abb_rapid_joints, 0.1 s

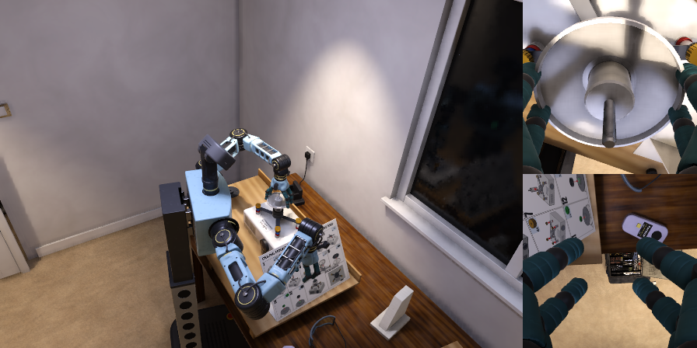R joints 111 90 -83 123 106 -113 114, 335 -370 404, 0 0 -100, 20 -98 0, 38, tips 19 -27 131, 19 28 131, -19 27 131, -19 -27 131. L joints 97 50 -88 119 -83 94 24, 402 152 314, 0 0 -100, 70 -72 0, 101, tips 19 57 132, 19 -60 132, -19 -59 132, -19 59 132. Torso joints 758. Base. Camera -115 -1277 1607, 23 77 -60, 96 -27 3
T_ROB_R: MoveAbsJ [111.3,90.4,-83.4,123.4,105.8,-113.1,114.4], vmax, fine, tool0;
T_ROB_R: g_MoveTo 38.4;
T_ROB_R: Set_thumb [18.6,-27.0,131.4];
T_ROB_R: Set_index [18.6,27.6,131.1];
T_ROB_R: Set_middle [-18.6,27.1,130.9];
T_ROB_R: Set_ring [-18.6,-27.2,131.0];
T_ROB_L: MoveAbsJ [96.5,49.8,-88.0,119.1,-83.1,94.0,23.9], vmax, fine, tool0;
T_ROB_L: g_MoveTo 101.0;
T_ROB_L: Set_thumb [19.1,57.4,131.9];
T_ROB_L: Set_index [18.6,-59.8,132.1];
T_ROB_L: Set_middle [-18.6,-59.3,132.3];
T_ROB_L: Set_ring [-18.6,59.1,132.2];
Set_torso [758.3];
Set_base [0.0,0.0,0.0];

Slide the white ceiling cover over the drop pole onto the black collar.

T_ROB_R: g_MoveTo 38.9;
T_ROB_R: Set_index [18.6,27.5,131.2];
T_ROB_R: Set_middle [-18.6,27.2,130.9];
T_ROB_R: Set_ring [-18.6,-27.1,131.4];
T_ROB_L: MoveAbsJ [94.8,50.1,-89.1,119.7,-85.3,92.2,24.0], vmax, fine, tool0;
T_ROB_L: g_MoveTo 86.3;
T_ROB_L: Set_thumb [17.8,30.3,133.8];
T_ROB_L: Set_index [21.6,-15.8,133.1];
T_ROB_L: Set_middle [-15.6,-16.3,133.3];
T_ROB_L: Set_ring [-15.6,18.1,133.2];
